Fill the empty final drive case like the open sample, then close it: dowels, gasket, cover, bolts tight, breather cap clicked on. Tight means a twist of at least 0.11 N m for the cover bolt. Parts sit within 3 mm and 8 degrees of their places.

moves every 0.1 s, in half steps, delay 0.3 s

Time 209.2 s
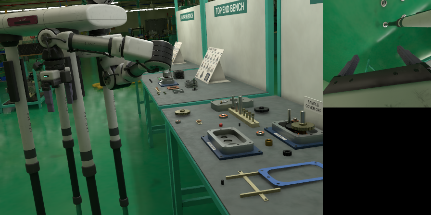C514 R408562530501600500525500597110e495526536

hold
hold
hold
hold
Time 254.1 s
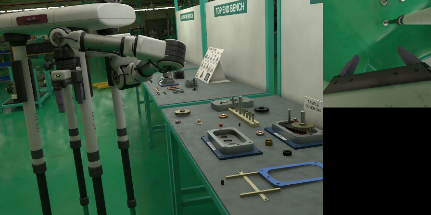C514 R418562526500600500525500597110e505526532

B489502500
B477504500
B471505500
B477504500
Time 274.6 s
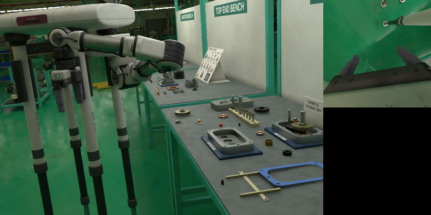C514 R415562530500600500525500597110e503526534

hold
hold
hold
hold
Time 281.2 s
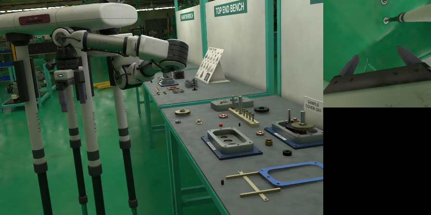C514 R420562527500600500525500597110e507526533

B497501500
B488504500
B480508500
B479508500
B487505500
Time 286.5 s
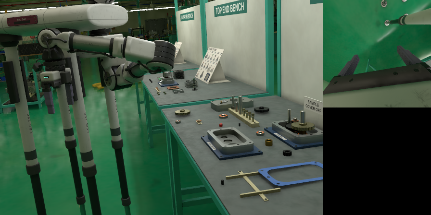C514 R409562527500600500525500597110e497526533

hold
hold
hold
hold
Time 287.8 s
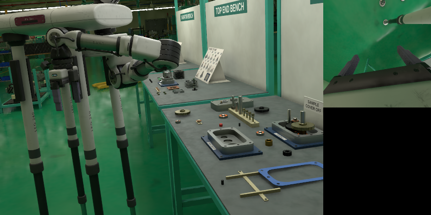C514 R414562531501600500525500597110e501526537

hold
hold
hold
hold
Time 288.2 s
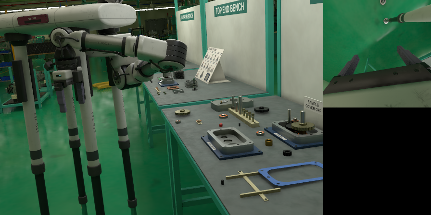C514 R418562527500600500525500597110e505526533

hold
hold
hold
B496500500
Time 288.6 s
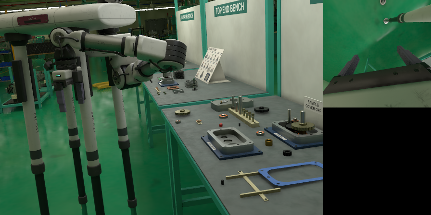C514 R418562527500600500525500597110e505526533

B486501500
B474502500
B469502500
B477501500
hold
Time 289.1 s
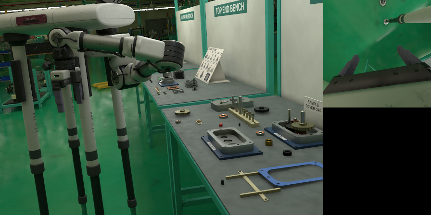C514 R413562529500600500525500597110e500526535

hold
hold
hold
hold
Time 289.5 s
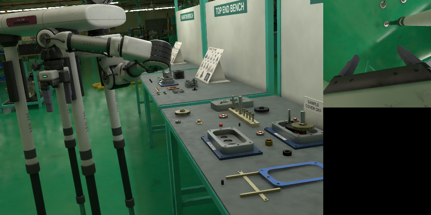C514 R407562531500600500525500597110e494526536

hold
hold
hold
hold
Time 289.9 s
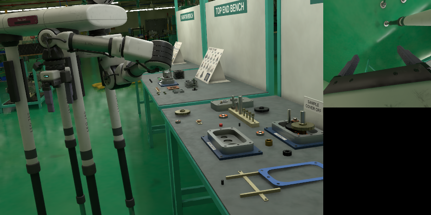C514 R407562531500600500525500597110e494526536

B507497500
B518494500
B524491500
B519493500
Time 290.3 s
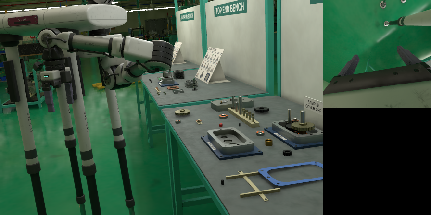C514 R407562531500600500525500597110e494526536

hold
hold
hold
hold
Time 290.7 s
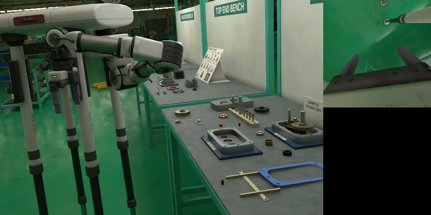C514 R415562525500600500525500597110e502526531

hold
hold
hold
hold
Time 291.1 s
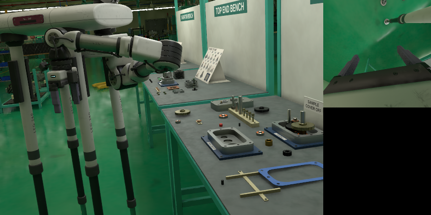C514 R414562526500600500525500597110e501526531

hold
B493503500
B482507500
B476509500
B480507500
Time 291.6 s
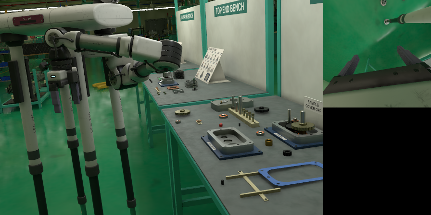C514 R414562526500600500525500597110e501526532

hold
hold
hold
hold
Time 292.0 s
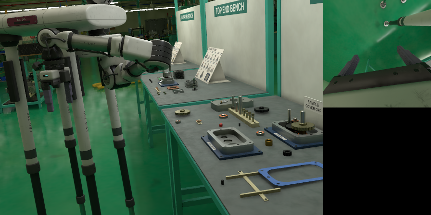C514 R406562532501600500525500597110e494526537

hold
hold
hold
B503499500
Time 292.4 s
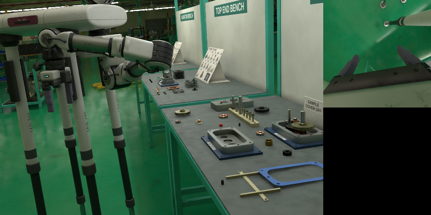C514 R407562531500600500525500597110e494526537

B512497500
B522495500
B525494500
B516496500
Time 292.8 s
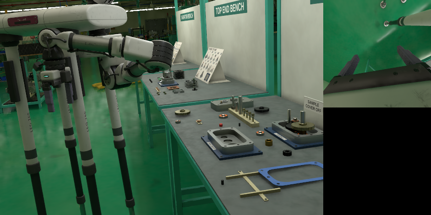C514 R408562530501600500525500597110e496526536

hold
hold
hold
hold
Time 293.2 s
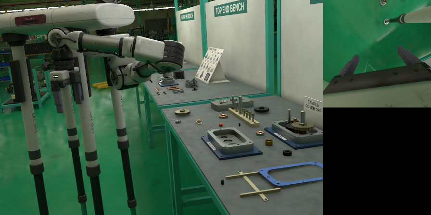C514 R416562526500600500525500597110e503526532

hold
hold
hold
hold
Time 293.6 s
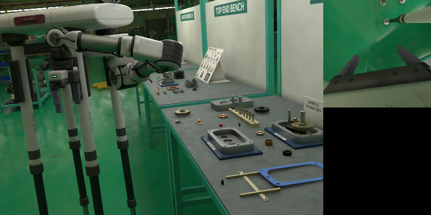C514 R415562527500600500525500597110e502526532

B502499500
B509495500
B518489500
B522487500
B516491500
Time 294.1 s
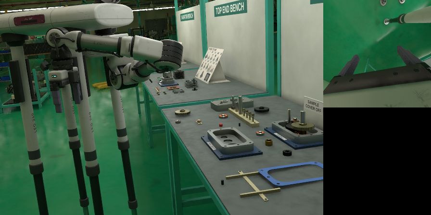C514 R415562527500600500525500597110e502526532

hold
hold
hold
hold
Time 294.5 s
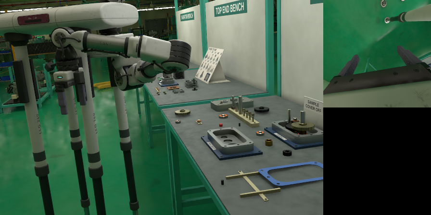C514 R422562520500600500525500597110e509526526

hold
hold
hold
hold
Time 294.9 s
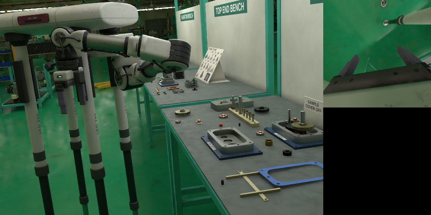C514 R421562520500600500525500597110e508526526

B499501500
B491504500
B481508500
B475509500
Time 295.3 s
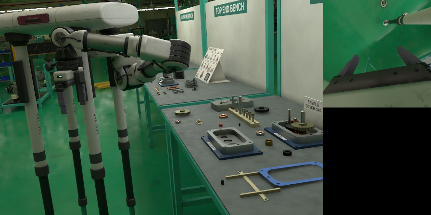C514 R421562521500600500525500597110e508526526

B481507500
hold
hold
hold
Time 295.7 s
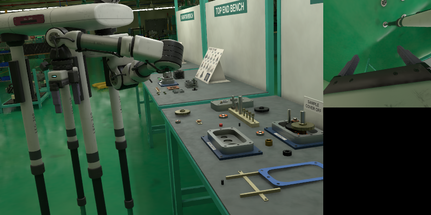C514 R413562526501600500525500597110e501526532

hold
hold
hold
hold
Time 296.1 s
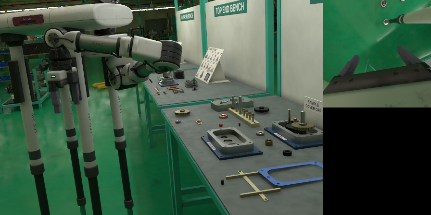C514 R414562526500600500525500597110e501526532

hold
hold
B494504500
B484509500
B478512500
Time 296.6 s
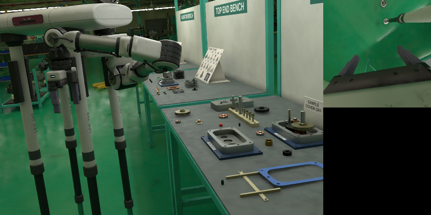C514 R414562526500600500525500597110e501526532

B483509500
hold
hold
hold
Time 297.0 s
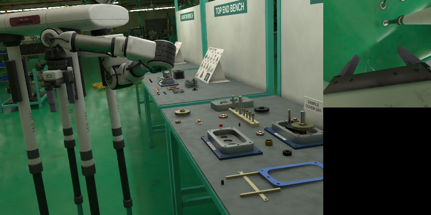C514 R407562532501600500525500597110e495526537

hold
hold
hold
hold
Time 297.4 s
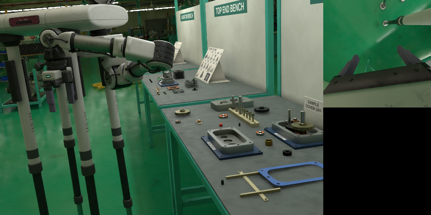C514 R408562532500600500525500597110e495526537

B506496500
B516490500
B522486500
B518488500
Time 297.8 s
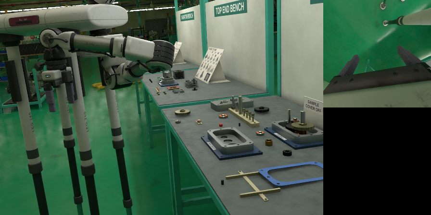C514 R408562532500600500525500597110e495526537

hold
hold
hold
hold
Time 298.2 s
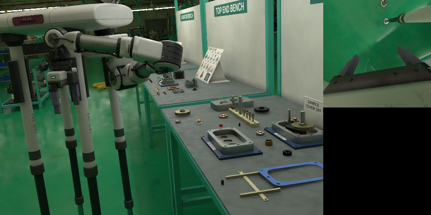C514 R415562524500600500525500597110e502526530

hold
hold
hold
hold
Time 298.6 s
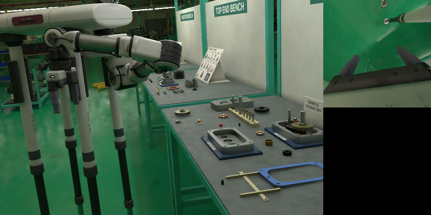C514 R414562525500600500525500597110e501526531

hold
B494503500
B485509500
B479513500
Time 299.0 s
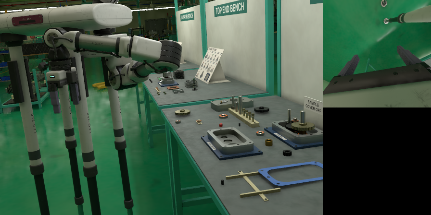C514 R414562525500600500525500597110e501526531

B482511500
hold
hold
hold
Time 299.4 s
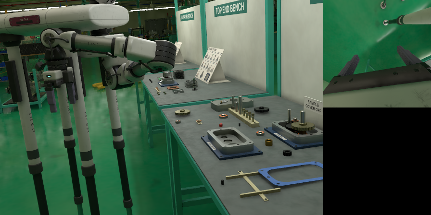C514 R408562532501600500525500597110e495526537

hold
hold
hold
hold
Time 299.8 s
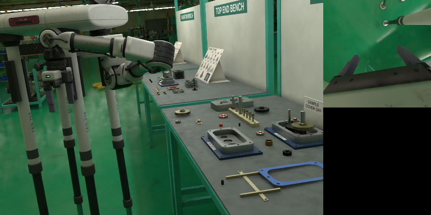C514 R408562531500600500525500597110e495526537

hold
hold
B506497500
B515491500
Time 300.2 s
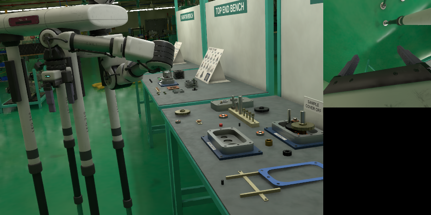C514 R408562531500600500525500597110e495526537

B521487500
B518489500
hold
hold
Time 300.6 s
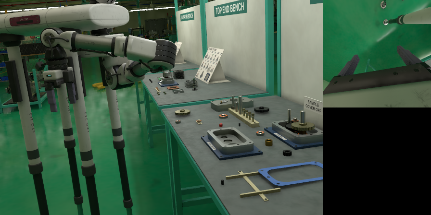C514 R411562528500600500525500597110e497526534

hold
hold
hold
hold
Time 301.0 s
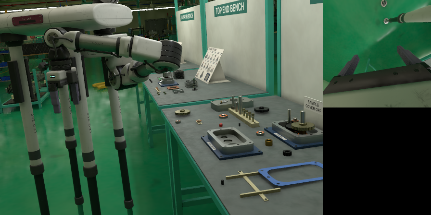C514 R414562525500600500525500597110e501526530

hold
hold
hold
B498504500
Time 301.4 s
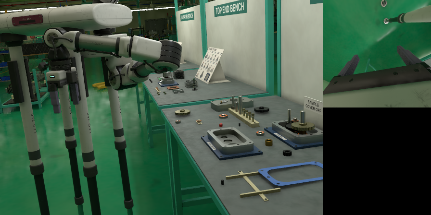C514 R414562525500600500525500597110e501526531

B495512500
B493518500
B493518500
B495511500
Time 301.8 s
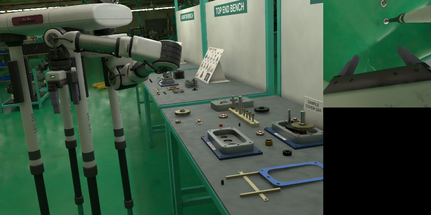C514 R414562527500600500525500597110e501526533

hold
hold
hold
hold
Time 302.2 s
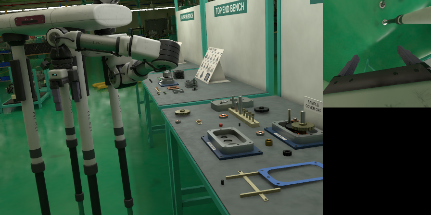C514 R413562533500600500525500597110e500526538

hold
hold
B502499500
B509496500
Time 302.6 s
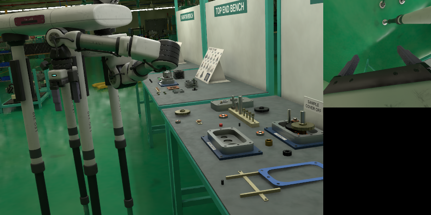C514 R413562533500600500525500597110e500526538

B519491500
B522490500
B514493500
hold
hold
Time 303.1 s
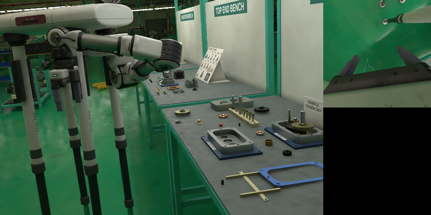C514 R416562530501600500525500597110e503526535

hold
hold
hold
hold
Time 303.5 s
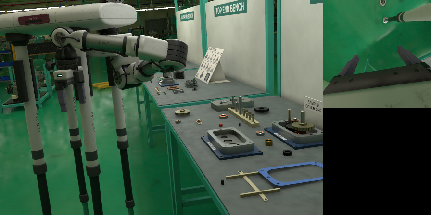C514 R419562527500600500525500597110e506526533

hold
hold
B497500500
B487501500
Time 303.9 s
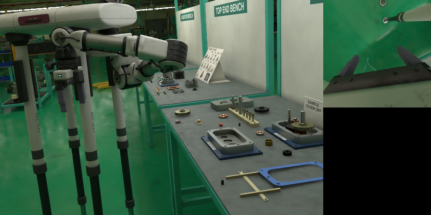C514 R419562527500600500525500597110e506526533

B475502500
B469503500
B476502500
hold
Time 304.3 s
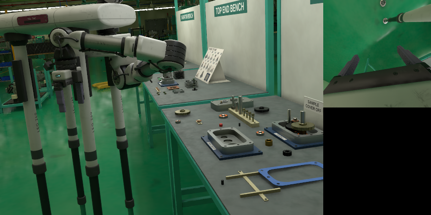C514 R414562529500600500525500597110e501526535

hold
hold
hold
hold
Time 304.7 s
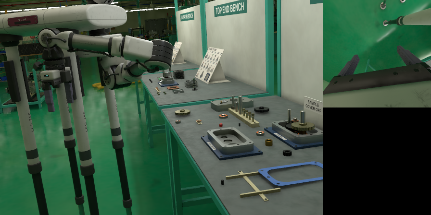C514 R408562531500600500525500597110e495526537

hold
hold
hold
hold
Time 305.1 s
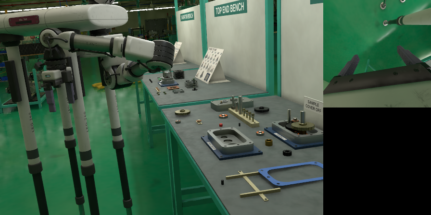C514 R408562531500600500525500597110e496526537

B506498500
B517494500
B524492500
B521493500
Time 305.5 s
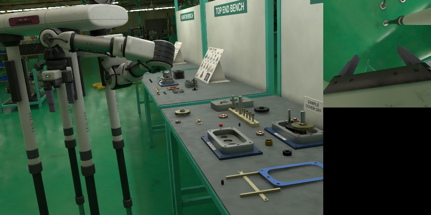C514 R408562531500600500525500597110e496526537

hold
hold
hold
hold
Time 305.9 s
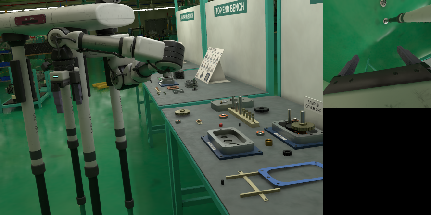C514 R417562526500600500525500597110e503526531

hold
hold
hold
hold
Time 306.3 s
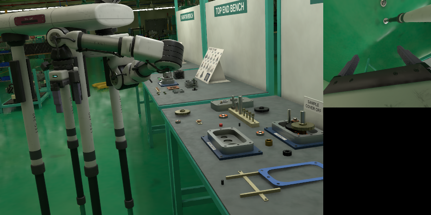C514 R416562526500600500525500597110e503526532

hold
B495501500
B484503500
B476505500
B479505500
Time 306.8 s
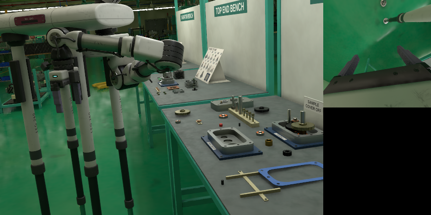C514 R416562526500600500525500597110e502526532

hold
hold
hold
hold
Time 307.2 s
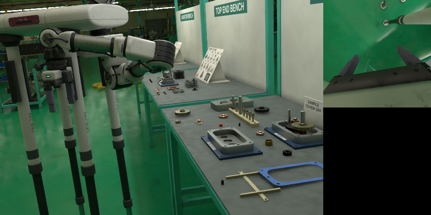C514 R407562531501600500525500597110e495526536

hold
hold
hold
hold
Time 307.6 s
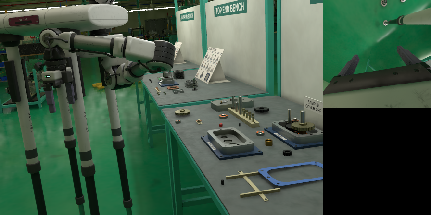C514 R408562530500600500525500597110e496526535

hold
B498504500
B493512500
B490518500
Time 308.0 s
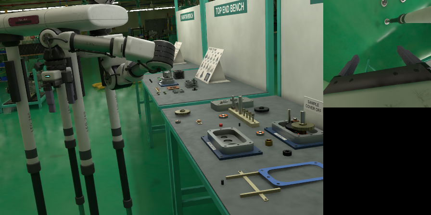C514 R408562530500600500525500597110e496526535

B490518500
B494511500
hold
hold
